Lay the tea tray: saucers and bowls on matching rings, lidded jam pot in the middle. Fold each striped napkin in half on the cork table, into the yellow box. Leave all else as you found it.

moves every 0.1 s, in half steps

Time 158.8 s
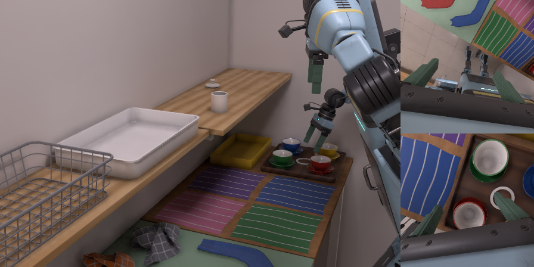C519 R612679731463593495487500599104e709611729 L574579566499600500511500599110e590561501

R437434496501510490500e436500552
R445430481501510490500e439502546
R455428465501506490497e437502540
R462426452501504490493e432502539
R465426448501504490500
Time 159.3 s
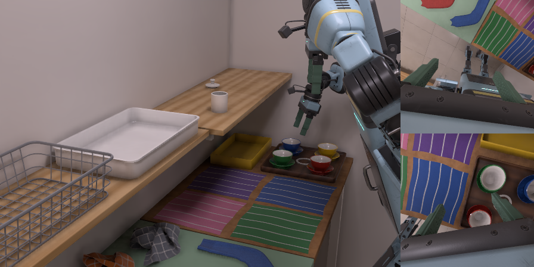C519 R599659723472596498494500600094e690611742 L574579566500600500511500599110e590561501

R465426448501506490497
R467428446501504492500
R467426444499504492500
R466428442500502496500
R466430438500500502500
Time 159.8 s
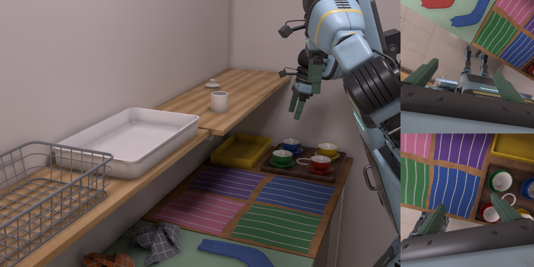C519 R589639708477597500497500600091e663612751 L574579566500600500511500599110e590561501

R466432436499498504500
R465434434499498504500e389484498
R465434434499498506500e392474487
R467432434499498506500
R467434434501498506500
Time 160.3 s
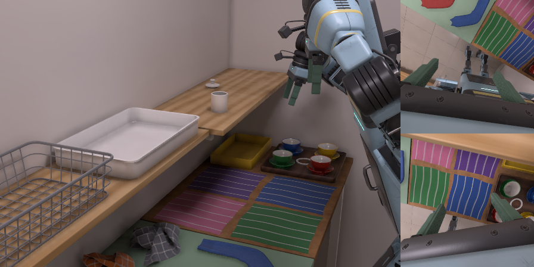C519 R580620690472596499496500600091e633607749 L574579566500600500511500599110e590561501

R465432434501498506500e415446464 Le498500500
R464436436499498506500e441428461
R458438439499498506500e453428462
R443452445499498508500e450444458
R425466451499500508500e452456458
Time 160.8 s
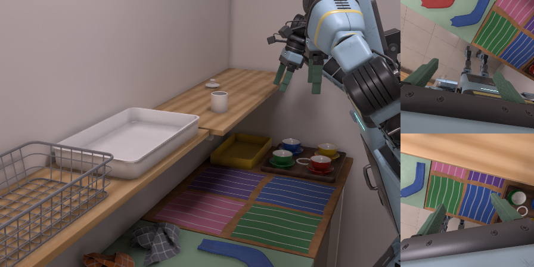C519 R567604674466594498494500600091e614590738 L574579566500600500511500599110e590561501

R416472454499500508500e456458455
R412476457499500506500e452468452
R412476459499500508500
R412478461499500508497
R419486466499500506500
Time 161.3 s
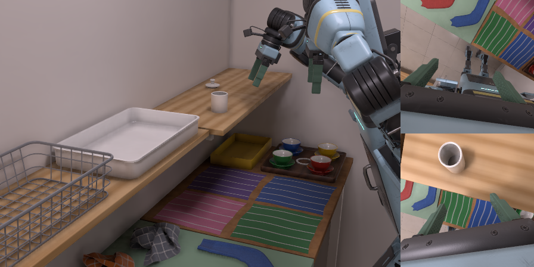C519 R545598663461592498494500600088e600582724 L574579566500600500511500599110e590561501

R426494473501500506500
R435502484
R442506491500500504495
R445508493
R447508493498500502500
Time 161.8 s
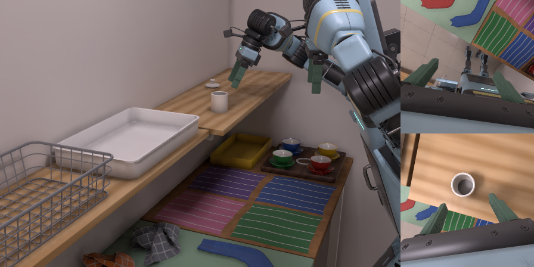C519 R526598658458591498495500600083e592582715 L574579566500600500511500599110e590561501

R448506490
R455506492
R471504496500500502500
R488502498500500502497
R496500500
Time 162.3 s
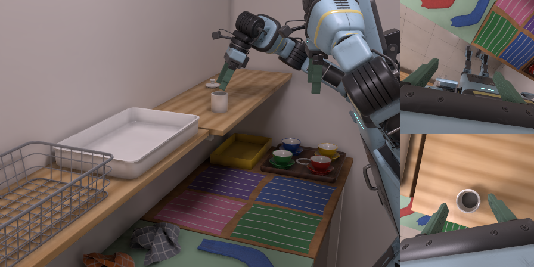C519 R518599657458591498495500600080e588582709 L574579566500600500511500599110e590561501

hold
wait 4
R500502500
R498506498
R492514499
R488522498
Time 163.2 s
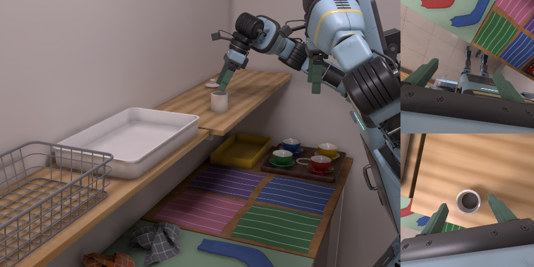C519 R517600657457590498494500600080e587583709 L574579566500600500511500599110e590561501

R486528498
R488530498500498500497e496508500
R492528499
R498528500
R500528500
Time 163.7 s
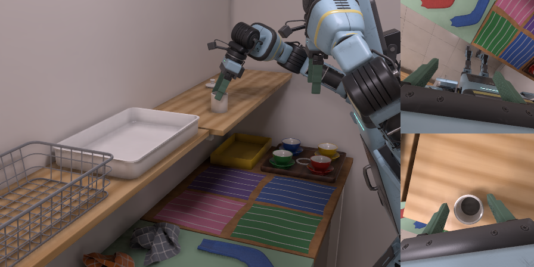C519 R514608656457590497494500600077e586586710 L574579566500600500511500599110e590562501

R500528502500500498496
R498528502
R500526500
R500518498
R500508500
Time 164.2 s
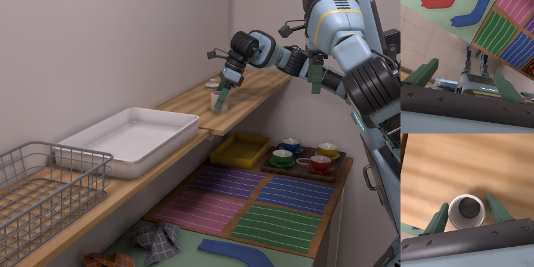C519 R514615657458591497494500600073e586590712 L574579566500600500511500599110e590562501

R500502500
hold
hold
R500500500500500500493
hold
R500500500500500500493
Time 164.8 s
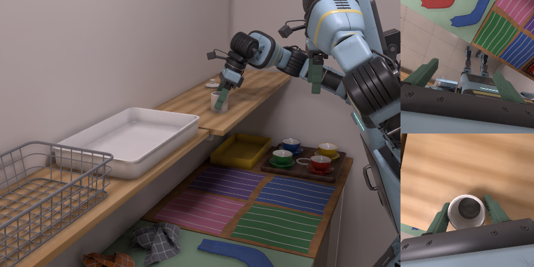C519 R514615657458591497494500600066e586590712 L574579566500600500511500599110e590562501

hold
R500500500500500500493
hold
R500500500500500500493
hold
R500500500500500500493
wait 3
R500498500
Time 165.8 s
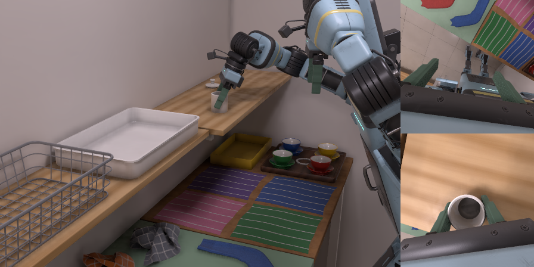C519 R514615657458591497494500600055e586590712 L574579566500600500511500599110e590562501

R502492502
R503488506498502502500
R506486513
R511488523500502500500
R521492542500504500500
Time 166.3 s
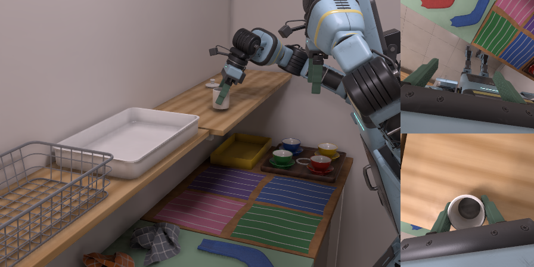C519 R516612660457590498495500600055e588589714 L574579566500600500511500599110e590562501

R527498555500506500500
R530498565500508498500
R533498566500508498500
R533500566500508500500
R530500565500508500500
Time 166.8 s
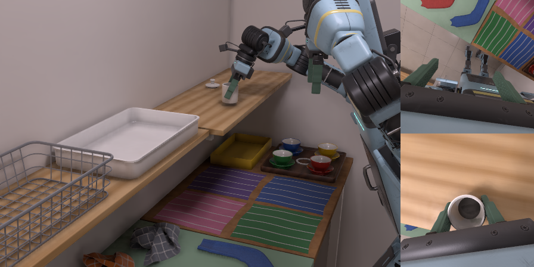C519 R525612678457590500503501600055e598592727 L574579566500600500511500599110e590562501

R530500565500508500500e545504541
R533500566502508500500
R533498566502508500500
R533500566500508498500
R532498564500508500500
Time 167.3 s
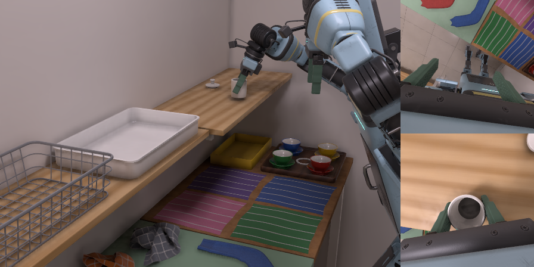C519 R534612696458591504510500599055e610594737 L574579566500600500511500599110e590561500

R532500564500508500500
R534500564500506500500
R536500564500506500500
R536500564500508500500
R536500562500508498500
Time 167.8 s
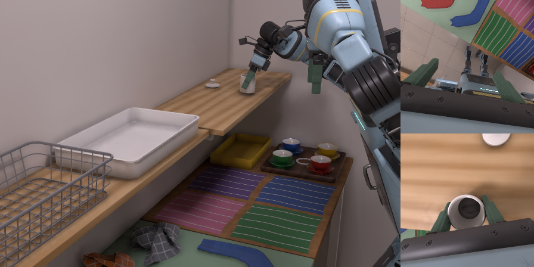C519 R544613714458590507517501599055e624599745 L574579566500600500511500599110e590561500

R536498562500508498500
R536498564500508500500
R538498564502508500500
R538500564502508500500
R536500562500506500500
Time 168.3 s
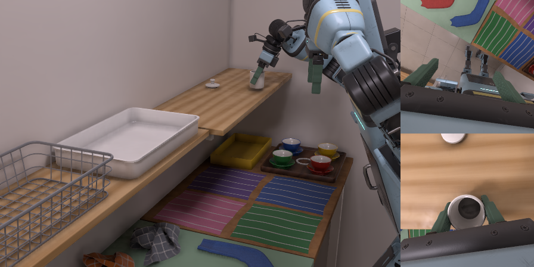C519 R554613731459591510524500597055e636603749 L574579566500600500511500599110e590561500

R536500562500506500500
R534500558500508500500
R529500551
R518498532500504500500
R508498515
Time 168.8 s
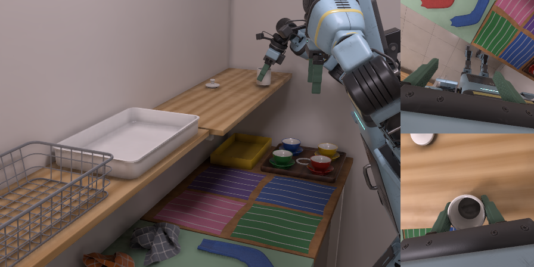C519 R562613744459591511529501596055e646606751 L574579566500600500511500599110e590561500

R503500506
hold
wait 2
R502498498
R504498500
R516498502
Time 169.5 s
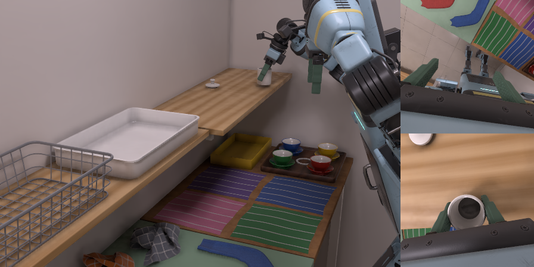C519 R562613744459591512529501596055e646607751 L574579566500600500511500599110e590561500

R531498504500502500500
R549498506500504500500
R564498508500504500500
R571498507500504500500
R573498507e552524497
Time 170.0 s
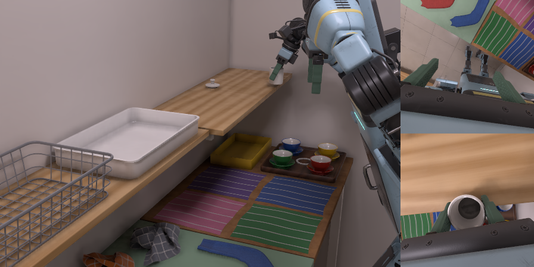C519 R576612745459590513532500595055e658610751 L574579566500600500511500599110e590561500

R574500509500504498500e548526498
R574500509500504498500e546528496
R570502509500504500500e548526494
R565512508
R556528509500502500500e562524482
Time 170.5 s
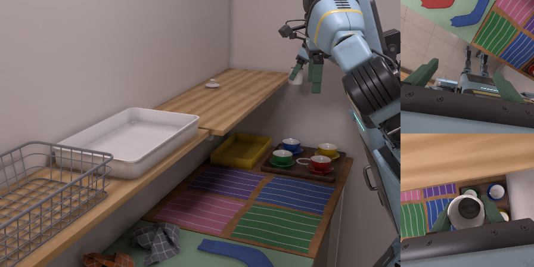C519 R596614747460590514535501594055e671618749 L574579566499600500511500599110e590561501

R546544510500504498500e572518477
R535556510e579508472
R531564508e579508468
R531564508500502500500e568518467
R531564508e560524466
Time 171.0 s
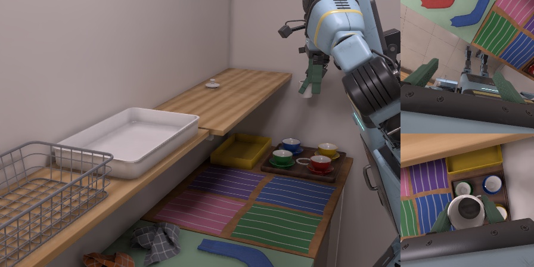C519 R606629750461591515537500593055e691622741 L574579566500600500511500599110e590562501

R529566508e552528467
R530564510500502500500e550526465
R529564508e548522464
R529570506500502500500e544526462
R525566507e540522463
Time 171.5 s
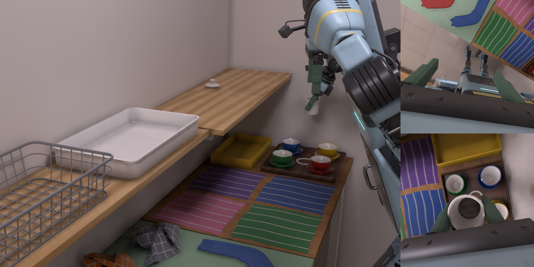C519 R614648752461591516538500592055e705629731 L574579566500600500511500599110e590561500

R525568505e534520465
R521570503e528518468
R518570502e528516468
R518572500e525516471
R516570498e519518473 Le500500502
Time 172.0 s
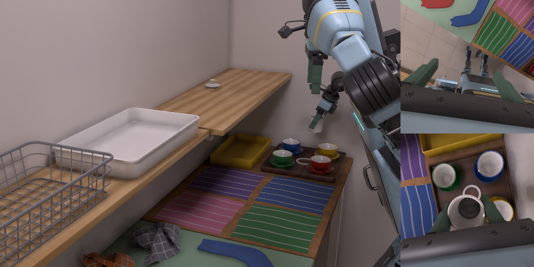C519 R620668753461591516538500592055e713634722 L574579566500600500511500599110e589562501

R514568498e517518474
R514564498e516500482
R510552499e511480493
R508538499e512468499
R506520501e504468503
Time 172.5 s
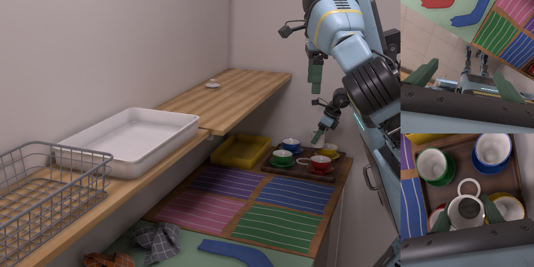C519 R622683752461591516538500592055e717632718 L574579566500600500511500599110e590561501

Re502476504
R500500500
hold
hold
hold
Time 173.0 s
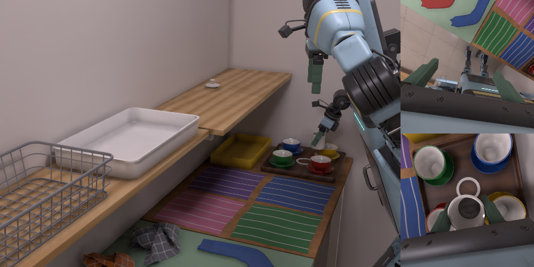C519 R623684753461591516538500592055e717629719 L574579566500600500511500599110e590561501

R498500500e495488507
R492504503500502500500e494482513
R481510508e483482524
R471518512e470488534
R466522514e466500535
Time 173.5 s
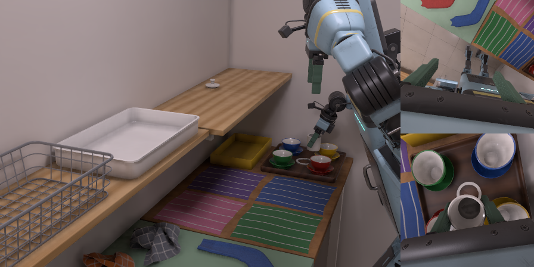C519 R618687755461591516539500592055e713626724 L574579566500600500511500599110e590561501

R464520515502500500500e466506533
R471522512e471506526
R481524508e478510517
R491530505
R494530503
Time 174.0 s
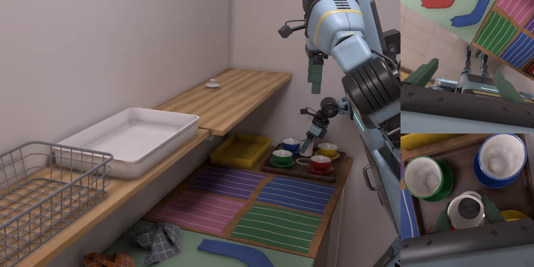C519 R612695757461591517539500592055e707628730 L574579566500600500511500599110e590562501

R498532500
R498528500
R498522500
R500514500
R500510500
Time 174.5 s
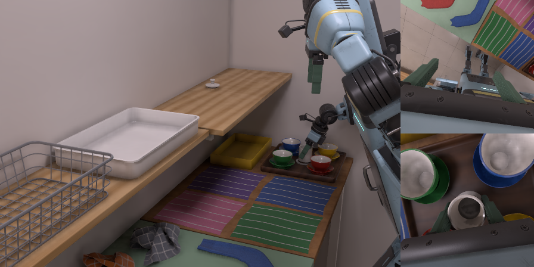C519 R612701757461591517539500592055e705629731 L574579566500600500511500599110e590562501

R500508500
R500508500
R500506500
R500504500
hold
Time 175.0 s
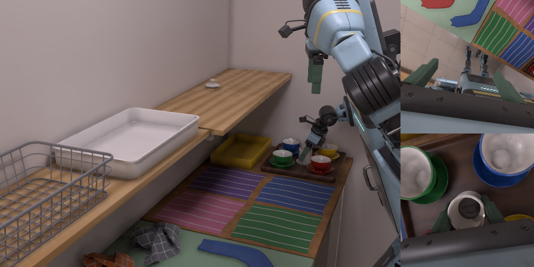C519 R612703757461591517539500592055e704629732 L574579566500600500511500599110e590562501

R500500500
hold
hold
R500500500500500500519
hold
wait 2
